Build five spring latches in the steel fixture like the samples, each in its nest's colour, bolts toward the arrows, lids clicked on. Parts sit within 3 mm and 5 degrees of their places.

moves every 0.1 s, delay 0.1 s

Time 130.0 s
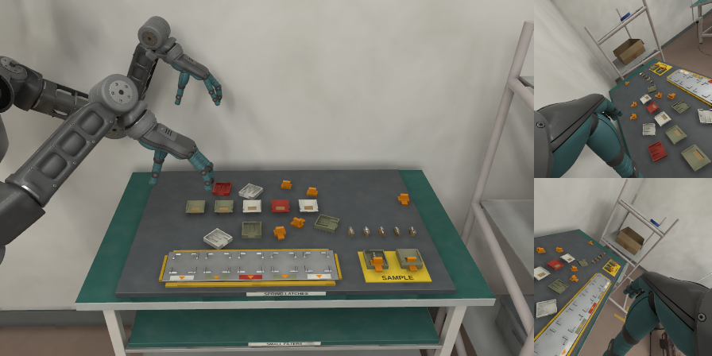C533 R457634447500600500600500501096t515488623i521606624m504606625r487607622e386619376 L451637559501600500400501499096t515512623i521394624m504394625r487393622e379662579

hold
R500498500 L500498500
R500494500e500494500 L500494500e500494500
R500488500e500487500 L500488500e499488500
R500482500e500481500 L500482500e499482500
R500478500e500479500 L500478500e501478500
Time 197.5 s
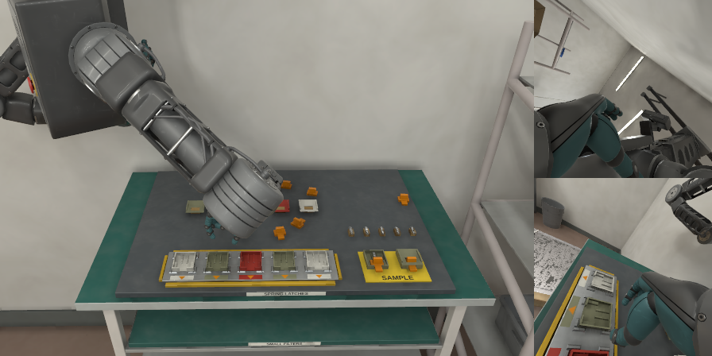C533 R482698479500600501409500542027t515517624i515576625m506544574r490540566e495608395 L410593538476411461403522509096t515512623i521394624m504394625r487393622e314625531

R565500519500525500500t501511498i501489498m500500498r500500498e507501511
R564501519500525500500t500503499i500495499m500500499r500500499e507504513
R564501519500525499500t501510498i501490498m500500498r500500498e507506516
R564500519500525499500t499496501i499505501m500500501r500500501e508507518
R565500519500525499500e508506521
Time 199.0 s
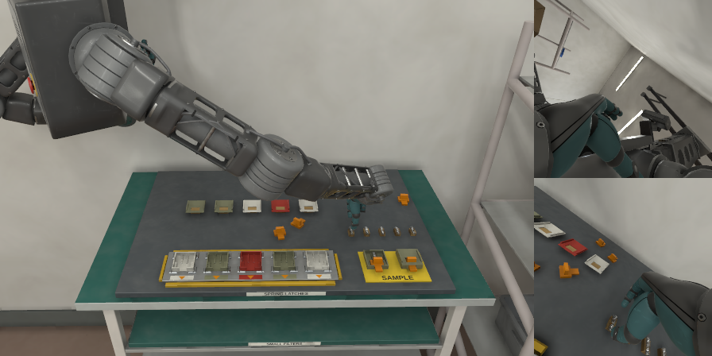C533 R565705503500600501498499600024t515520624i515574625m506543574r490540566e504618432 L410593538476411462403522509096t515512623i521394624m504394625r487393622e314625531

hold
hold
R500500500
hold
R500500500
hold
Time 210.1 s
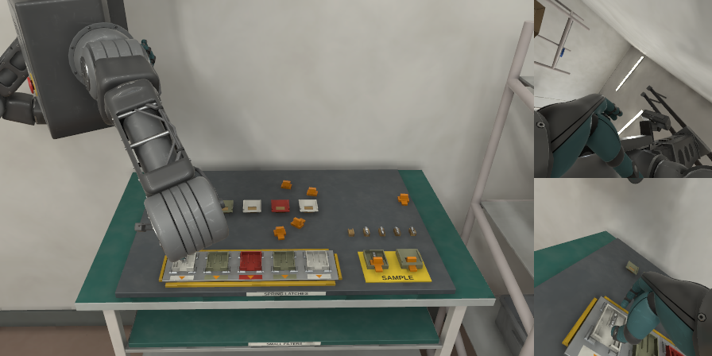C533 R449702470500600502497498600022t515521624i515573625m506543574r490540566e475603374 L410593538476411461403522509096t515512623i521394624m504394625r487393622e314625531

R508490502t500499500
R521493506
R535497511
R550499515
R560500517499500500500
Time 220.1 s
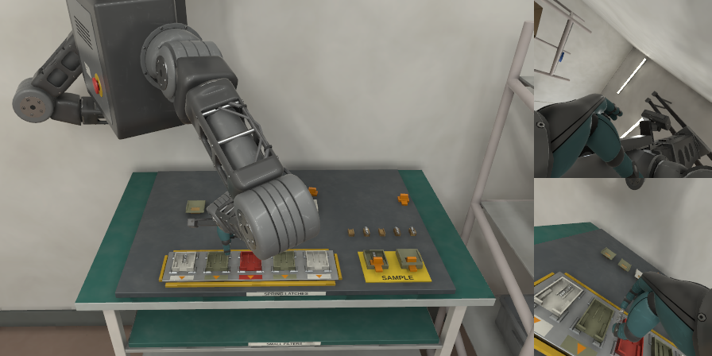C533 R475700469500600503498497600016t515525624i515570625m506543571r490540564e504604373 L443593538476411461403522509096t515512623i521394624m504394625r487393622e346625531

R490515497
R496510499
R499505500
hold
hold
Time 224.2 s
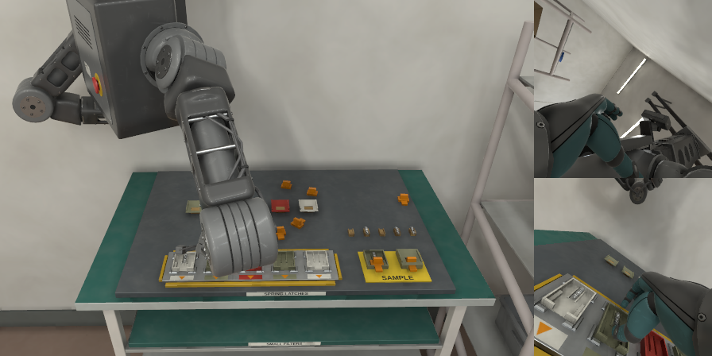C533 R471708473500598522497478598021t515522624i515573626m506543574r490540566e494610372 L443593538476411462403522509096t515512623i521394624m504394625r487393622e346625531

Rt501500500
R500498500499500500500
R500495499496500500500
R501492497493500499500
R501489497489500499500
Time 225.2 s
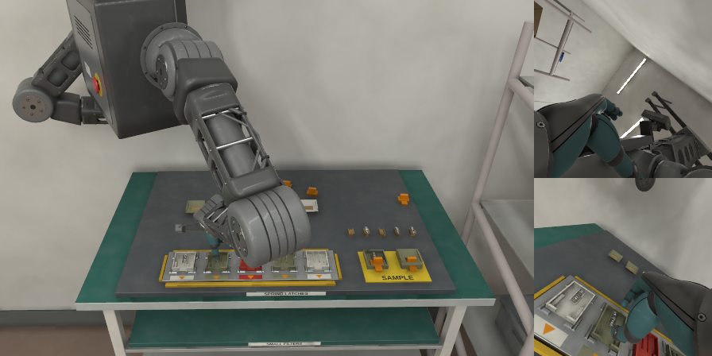C533 R471703470500600502497498600022t515521625i515573626m506543574r490540566e504607375 L443593538476411462403522509096t515512623i521394624m504394625r487393622e346625531

hold
hold
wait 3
R500497501t500498500i500501500
R501494501
R504491501
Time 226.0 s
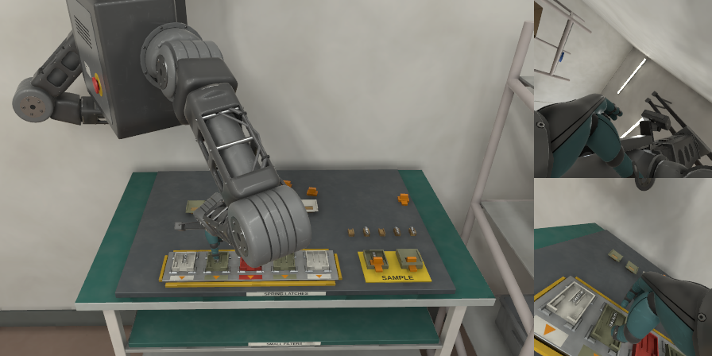C533 R471701471500600502497498600023t515520625i515574626m506543574r490540566e504607375 L443593538476411461403522509096t515512623i521394624m504394625r487393622e346625531

R509490502
R522493507
R538497511
R553499516
R562500519
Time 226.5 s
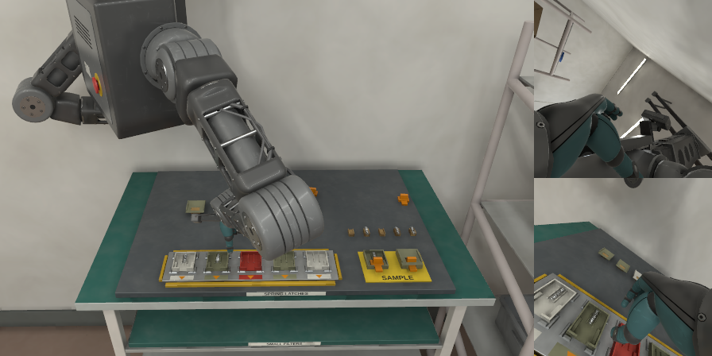C533 R486699475500600502498498600024t515519625i515574626m506543574r490540566e511603377 L443593538476411462403522509096t515512623i521394624m504394625r487393622e346625531

R567500520500499500500
R567500520
R567500520499500500500
R566500520
R566500520e527496525
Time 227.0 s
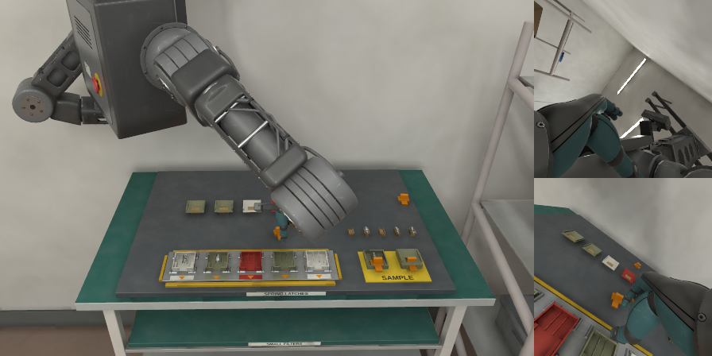C533 R521699486500600501497499600024t515519625i515574626m506543574r490540566e523602386 L443593538476411462403522509096t515512623i521394624m504394625r487393622e346625531

R566500520
R567499521
R566499521
R566500520
R564501520
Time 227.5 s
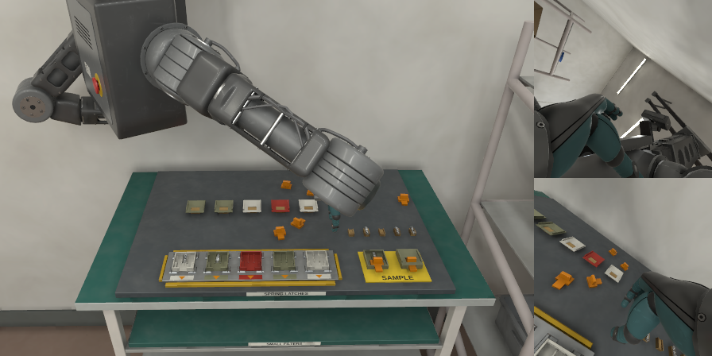C533 R557699497500600501497499600024t515519625i515574626m506543574r490540566e535602402 L443593538476411462403522509096t515512623i521394624m504394625r487393622e346625531

R555506517
R543511514
R527516508
R513518504499500499500
R504514500
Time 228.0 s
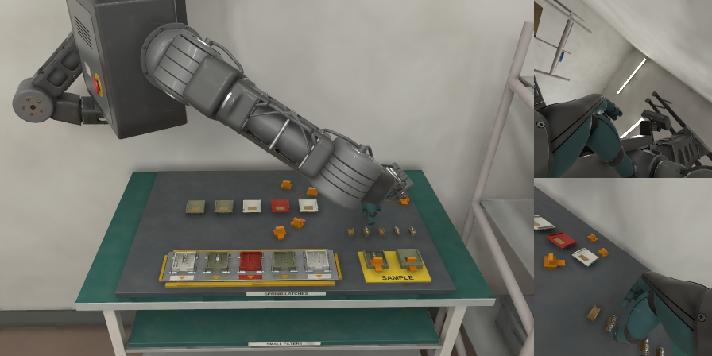C533 R576704503500600501497499600024t515519625i515574626m506543574r490540566e537611416 L443593538476411462403522509096t515512623i521394624m504394625r487393622e346625531

R501507500
R500503499
hold
hold
hold
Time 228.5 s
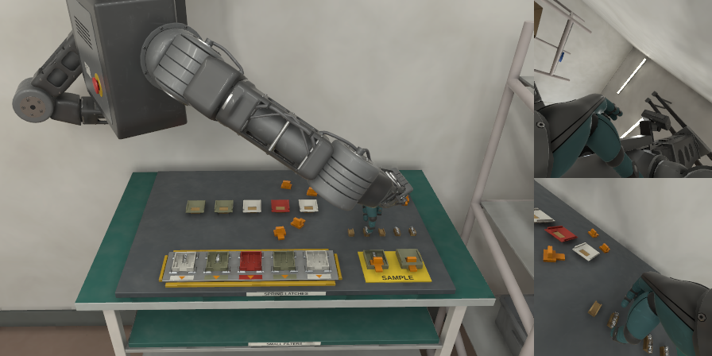C533 R577706503501600500497500600024t515519625i515574626m506543574r490540566e537612417 L443593538476411461403522509096t515512623i521394624m504394625r487393622e346625531

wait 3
R500502500
R500505500
R500510500501501501500
R500513501
R500511500
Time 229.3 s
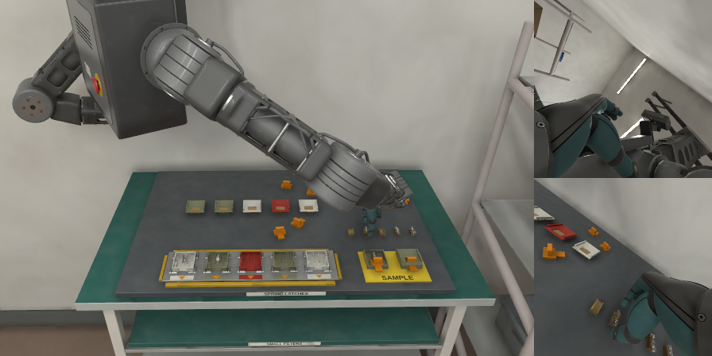C533 R577710503500600501498499600024t515519625i515574626m506543574r490540566e536614418 L443593538476411462403522509096t515512623i521394624m504394625r487393622e346625531

R500507500e501500504
Re502498503
hold
hold
hold
Rt500506500i500495500
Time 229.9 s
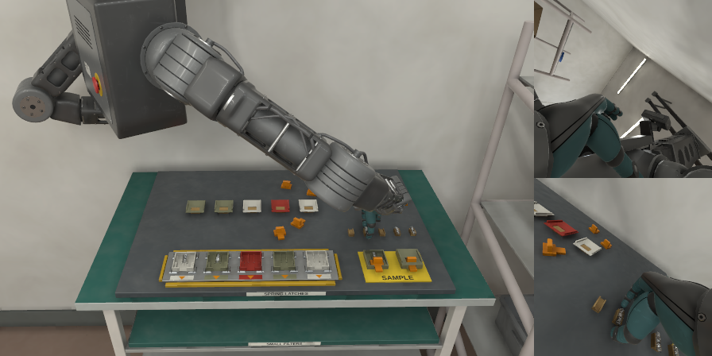C533 R577712503500600501498499600024t515519625i515574626m506543574r490540566e536614419 L443593538476411461403522509096t515512623i521394624m504394625r487393622e346625531

hold
Ri500495500
Rt500505500i500494500
Rt499500500i500499500
Rt500502499i500497499m500500499
R500498500i500498499m500500498r500500499
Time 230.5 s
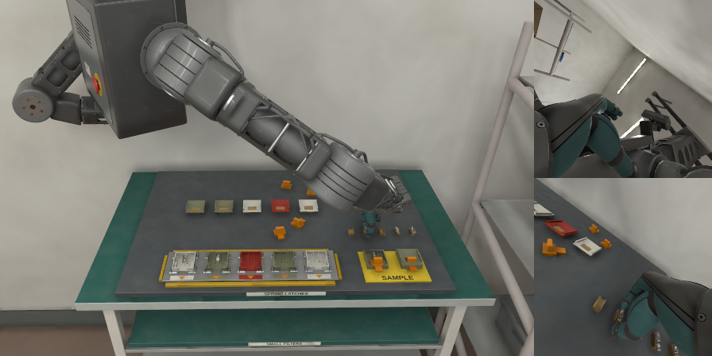C533 R577712503500600501498499600017t515524625i515569626m506543574r490540566e536614419 L443593538476411461403522509096t515512623i521394624m504394625r487393622e346625531

R500495500t501504499i500496499r500500498
R498486499t500504500m500500498
R493475497
R484471493
R473476488
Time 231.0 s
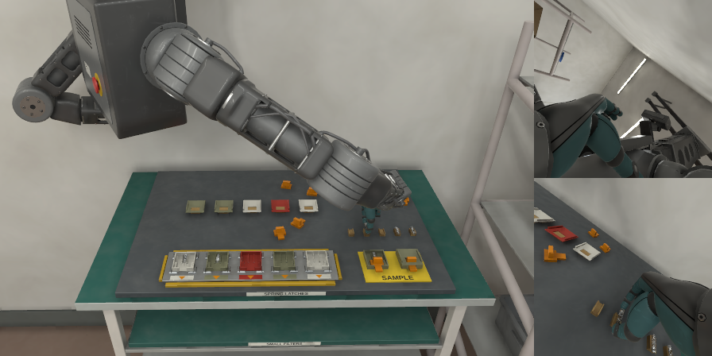C533 R575704502500600501498499600016t515525625i515569625m506543572r490540564e537608412 L443593538476411461403522509096t515512623i521394624m504394625r487393622e346625531

R463484485
R458493482
R457498482
R457500482e491488477
R457500482
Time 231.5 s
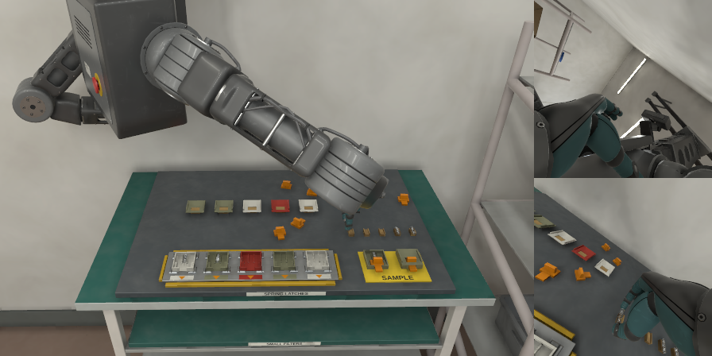C533 R554699494500600501498499600016t515525625i515569625m506543572r490540564e533601398 L443593538476411461403522509096t515512623i521394624m504394625r487393622e346625531

R457500482
R456501482500500500500
R457500483
R457500482
R457500482501500500500
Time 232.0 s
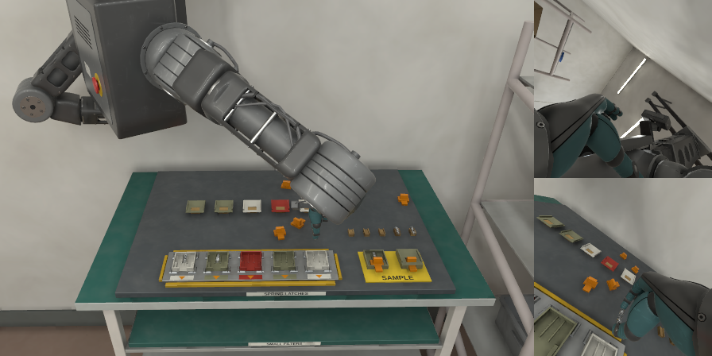C533 R532699484500600502498498600016t515525625i515569625m506543572r490540564e526598387 L443593538476411461403522509096t515512623i521394624m504394625r487393622e346625531

R457500482
R457500482
R457500482
R457500482500501501500
R459502484
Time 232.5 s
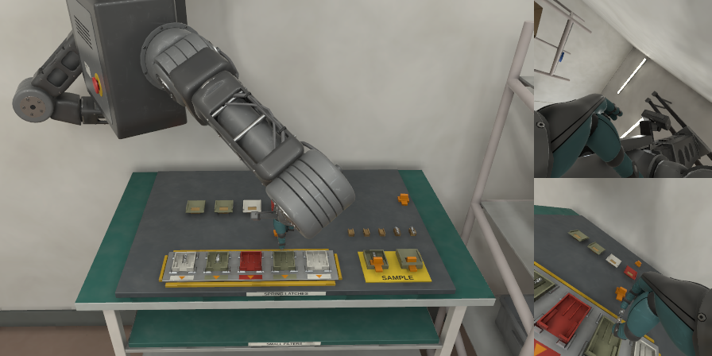C533 R509699474500600502498498600016t515525625i515569625m506543572r490540564e516596378 L443593538476411461403522509096t515512623i521394624m504394625r487393622e346625531

R463505485501500500500
R471509489
R482514492
R492514497
R498510499
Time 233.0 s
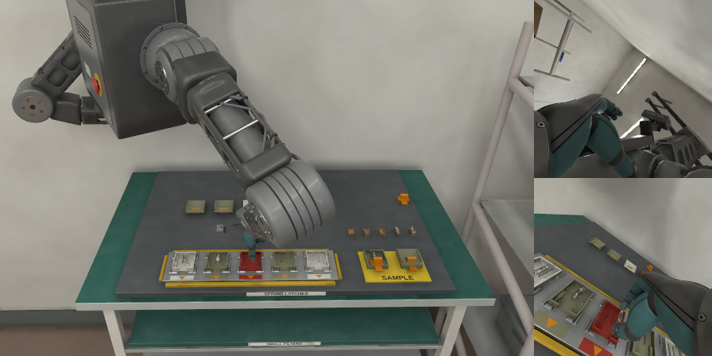C533 R493703468500600503498497600016t515525625i515569625m506543572r490540564e511599375 L443593538476411461403522509096t515512623i521394624m504394625r487393622e346625531

R500505500
hold
R500501500
hold
hold
hold
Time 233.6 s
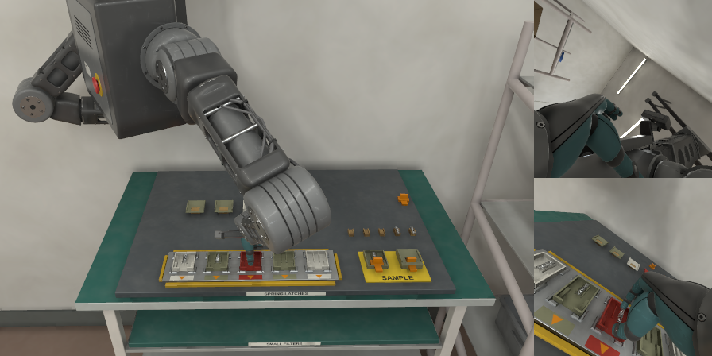C533 R493705468500600503498497600016t515525625i515569625m506543572r490540564e511600375 L443593538476411461403522509096t515512623i521394624m504394625r487393622e346625531

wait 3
R500502500
R500505500499500499500
R500507500
R500507500
R500507500
R500506500
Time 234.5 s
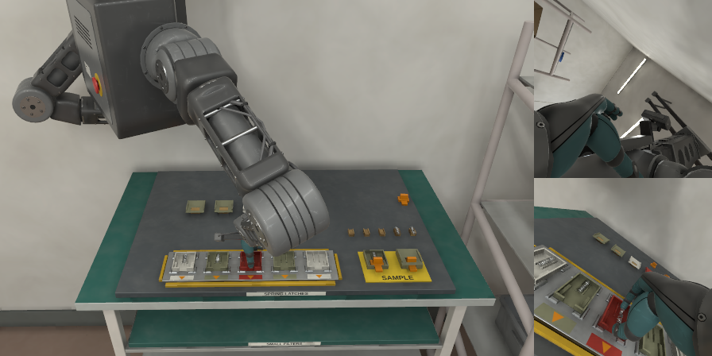C533 R493708468501600502498498600016t515525625i515569625m506543572r490540564e510603376 L443593538476411462403522509096t515512623i521394624m504394625r487393622e346625531

hold
R500501500500501500500
hold
hold
hold
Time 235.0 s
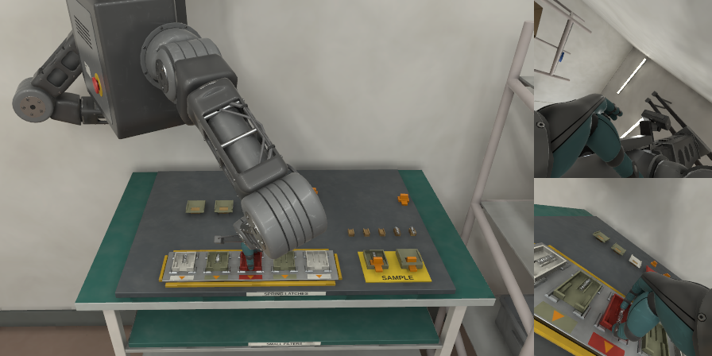C533 R493709468501600502499498600016t515525625i515569625m506543572r490540564e509604376 L443593538476411461403522509096t515512623i521394624m504394625r487393622e346625531

Rt500502500i500498500
Rt500501500i500499500
Rt500498500i500502500
Rt500496500i500504500
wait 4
R500500500502500500500
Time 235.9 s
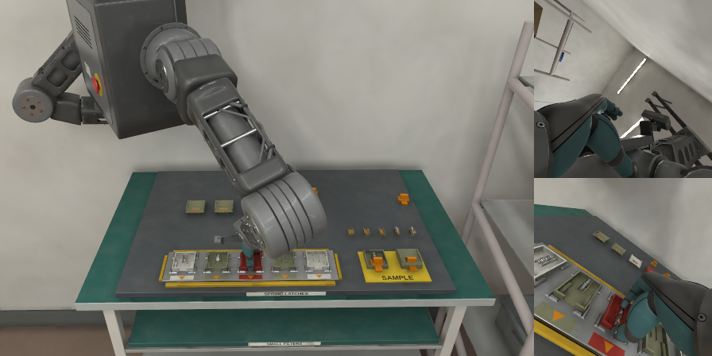C533 R493709468501600502499498600022t515521625i515572626m506543572r490540564e509604376 L443593538476411461403522509096t515512623i521394624m504394625r487393622e346625531

R500499499504500500500
R501498498506500500500m500500501r500500501
R501497498508500500500m500500502e490497493
R500497500510500500500r500500502
R499497499509500500500
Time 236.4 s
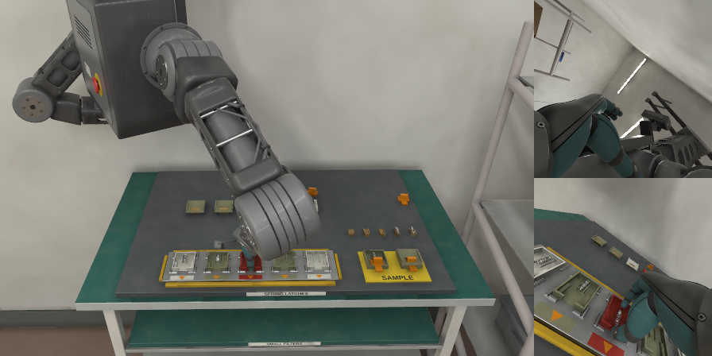C533 R494708468500599513499487599022t515520625i515573626m506543573r490540564e504603373 L443593538476411461403522509096t515512623i521394624m504394625r487393622e346625531

R499499497506500500500
R501500499504500500500m500500501
R501500505
R500500509
R500500512t500501500
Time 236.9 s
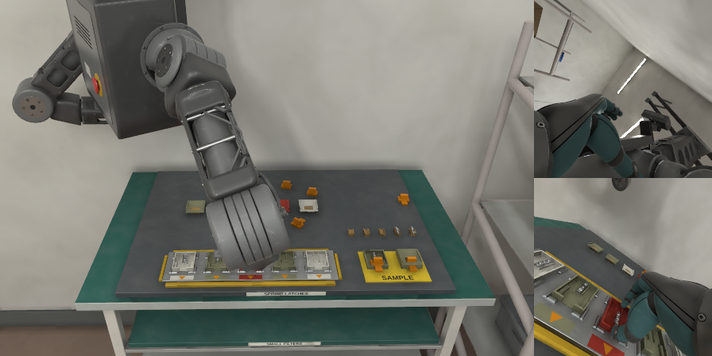C533 R493708469500598521499479598023t515520625i515573626m506543574r490540566e498605371 L443593538476411461403522509096t515512623i521394624m504394625r487393622e346625531

R500500513
R500500510
R500499506
hold
R500498500t500500499
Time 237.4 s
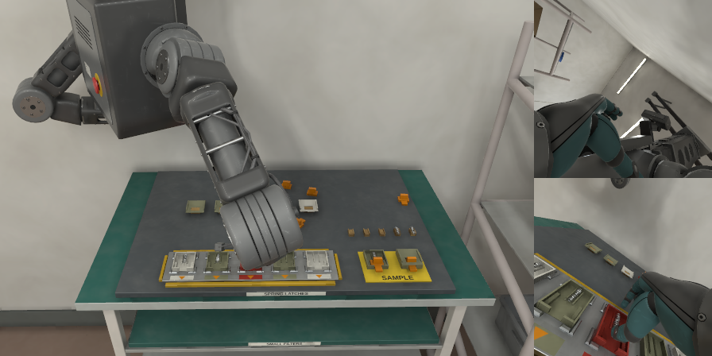C533 R493708474500598521499479598022t515520625i515573626m506543574r490540566e502606373 L443593538476411462403522509096t515512623i521394624m504394625r487393622e346625531

R500496500498500500500t500501499e512494503
R500494498495500500500e523489507
R502491498492500499500
R501490497488500500500
R499491496488499500500
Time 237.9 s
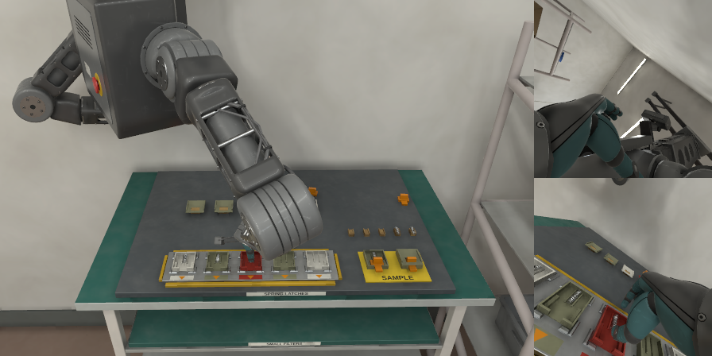C533 R493705473501599512499488599021t515521624i515573626m506543574r490540566e512601377 L443593538476411462403522509096t515512623i521394624m504394625r487393622e346625531

R499494497492499500500
R499497498496500501500
R500498500498500501500
hold
R500500500
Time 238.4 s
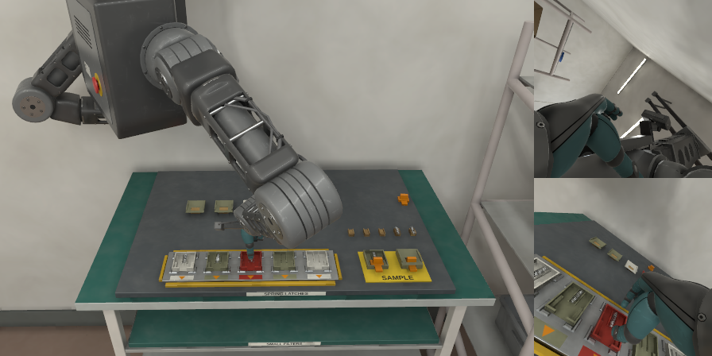C533 R493702471500600501499499600021t515521624i515573626m506543574r490540566e515600378 L443593538476411461403522509096t515512623i521394624m504394625r487393622e346625531

hold
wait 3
R500498500t500498500i500501500
R500495500
R503492501
R508490503
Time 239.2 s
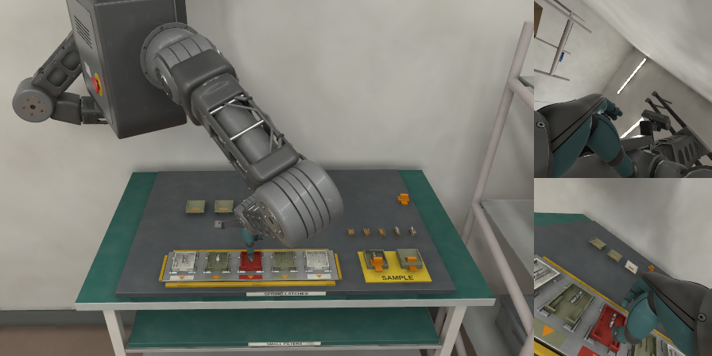C533 R493701471500600501499499600023t515520624i515574626m506543574r490540566e515598377 L443593538476411461403522509096t515512623i521394624m504394625r487393622e346625531

R521493509
R535497514
R549499520
R558500523
R562500525500499500500
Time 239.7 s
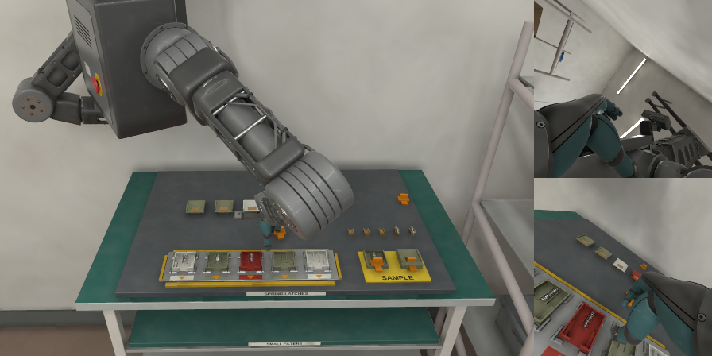C533 R510699478500600502499498600024t515520624i515574626m506543574r490540566e522597383 L443593538476411462403522509096t515512623i521394624m504394625r487393622e346625531

R563500526499499500500
R564500526
R563500526e530493535
R563499526e528492537
R563499525e520500534
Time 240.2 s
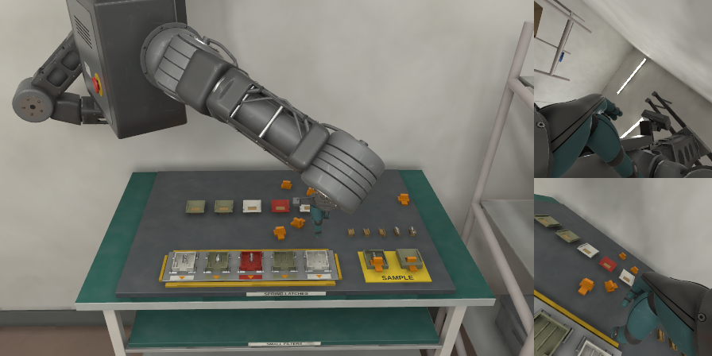C533 R543699492500600501498499600024t515520624i515574626m506543574r490540566e537595400 L443593538476411462403522509096t515512623i521394624m504394625r487393622e346625531

R558500524e513508530
R549501521500499500500
R535502515
R521502508
R509502503
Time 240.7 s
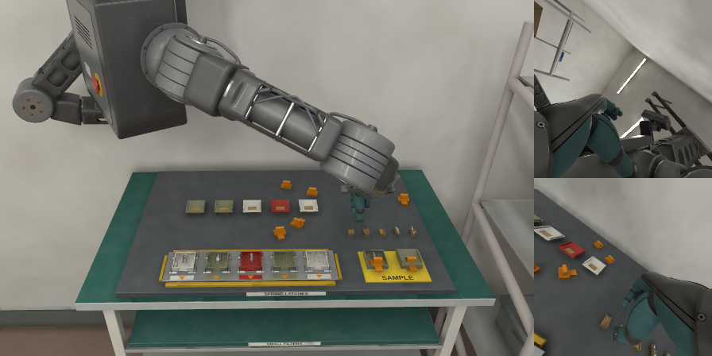C533 R569699503500600501497499600024t515520624i515574626m506543574r490540566e541600413 L443593538476411462403522509096t515512623i521394624m504394625r487393622e346625531

R503501501
hold
hold
hold
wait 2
B507496500
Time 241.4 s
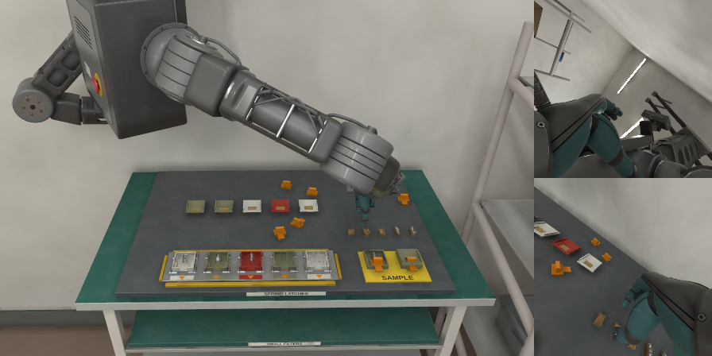C533 R570699503501600501497499600024t515520624i515574626m506543574r490540566e541601413 L443593538476411461403522509096t515512623i521394624m504394625r487393622e346625531

B519489500
R503499500 B533482500
B544476500
B550472500
B550472500
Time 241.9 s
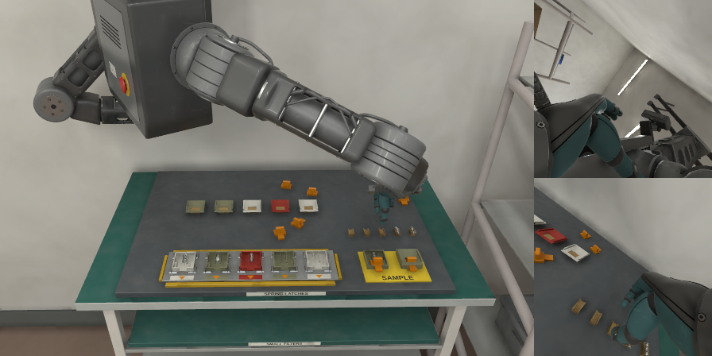C533 R590699504501600501497499600024t515520624i515574626m506543574r490540566e561601414 L463593539476411461403522509096t515512623i521394624m504394625r487393622e366625532

B546475500
B537479500
B525485500
B511494500
hold
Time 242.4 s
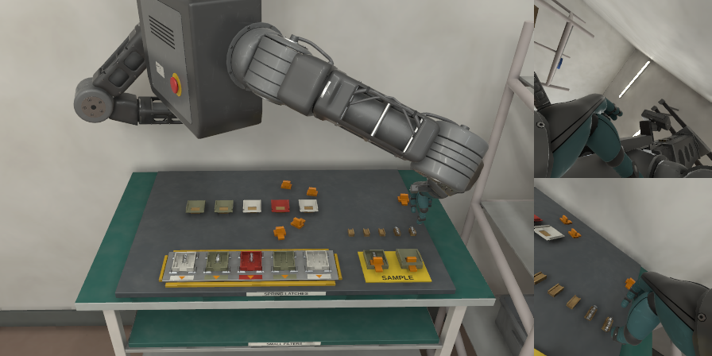C533 R611699504501600501497499600024t515520624i515574626m506543574r490540566e581601414 L483593539476411462403523509096t515512623i521394624m504394625r487393622e386625532

hold
hold
hold
hold
hold
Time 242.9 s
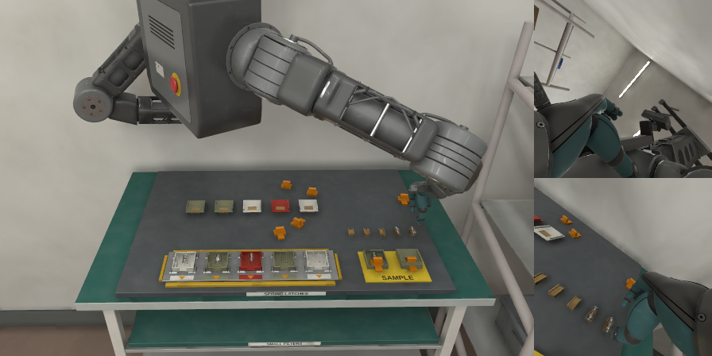C533 R610699504501600501497499600024t515520624i515574626m506543574r490540566e580601414 L482593539476411461403522509096t515512623i521394624m504394625r487393622e386625532

hold
hold
R500503500
R501506500
R501512500
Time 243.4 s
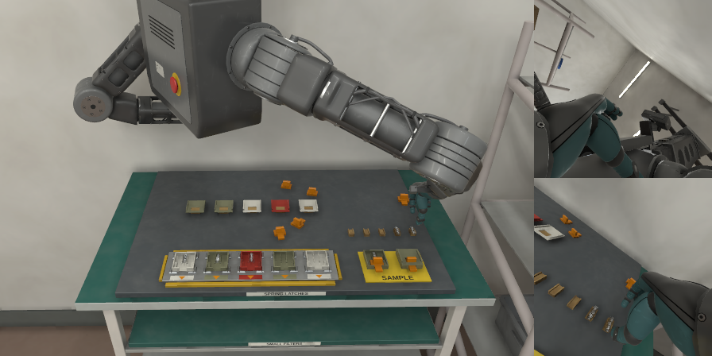C533 R610701504501600501497499600024t515520624i515574626m506543574r490540566e580602414 L482593539476411461403522509096t515512623i521394624m504394625r487393622e386625532

R502516500
R501515500
R501509501
R501504500
hold
